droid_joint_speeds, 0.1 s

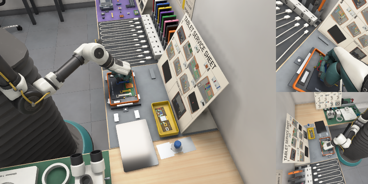R joints 0 5 102 -19 -71 42, 429 -321 785, 1 0 -100, 78 -63 1, 0, tips 17 41 105, 19 50 107, 7 44 67, -10 41 60, -22 40 54. Torso joints 372. Base. Camera -60 -851 1541, 48 43 -77, 65 -76 -2

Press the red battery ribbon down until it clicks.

[-0.29, 0.20, 0.26, 0.15, -0.01, 0.09, 1.00, 0.000, 0.000, 0.000, 0.000, 0.000, 0.000, 0.000, 0.000, -0.010, 0.000, 0.000, 0.000, 0.000, 0.000, 0.000, 0.000, 0.000, 0.000, 0.00]
